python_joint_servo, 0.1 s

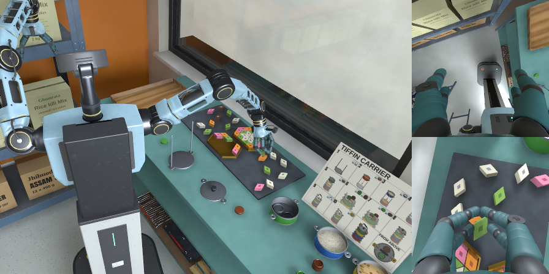R joints 12 127 -83 84 -59 50 19, 32 -746 78, -40 -20 -89, -43 90 -1, 0, tips 19 -7 128, 19 7 127, -19 19 131, -19 -19 131. L joints 143 9 -134 42 -33 111 -67, 511 164 438, 0 0 -100, 0 -100 0, 112, tips 19 66 131, 19 -66 131, -19 -66 131, -19 66 131. Torso joints 633. Base. Camera -946 9 1083, 71 -32 -62, -35 -93 8
right.servo_j([0.210, 2.225, -1.455, 1.459, -1.028, 0.878, 0.335])
right.gripper.move(0.000)
right.move_thumb(0.019, -0.007, 0.128)
right.move_index(0.019, 0.007, 0.127)
right.move_middle(-0.019, 0.019, 0.131)
right.move_ring(-0.019, -0.019, 0.131)
left.servo_j([2.498, 0.154, -2.347, 0.739, -0.584, 1.939, -1.173])
left.gripper.move(0.112)
left.move_thumb(0.019, 0.066, 0.131)
left.move_index(0.019, -0.066, 0.131)
left.move_middle(-0.019, -0.066, 0.131)
left.move_ring(-0.019, 0.066, 0.131)
torso.move(0.633)
base.move(0.000, 0.000, 0.000)

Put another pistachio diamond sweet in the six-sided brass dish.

right.servo_j([0.102, 2.271, -1.265, 1.600, -1.037, 0.948, 0.578])
right.gripper.move(0.007)
right.move_thumb(0.019, -0.011, 0.130)
right.move_index(0.019, 0.012, 0.129)
right.move_middle(-0.019, 0.015, 0.130)
right.move_ring(-0.019, -0.014, 0.129)
